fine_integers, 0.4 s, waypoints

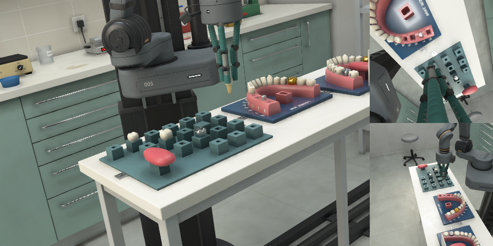R 310 170 96, 1 -2 -100, 76 65 0, 19. Base. Camera 1458 -62 390, -94 9 -32, 14 98 -14
31041,16982,9587,13108,28362,-160,1889,0,0,0

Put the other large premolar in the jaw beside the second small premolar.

22998,25132,8647,7921,30344,-78,1439,-2,3,1
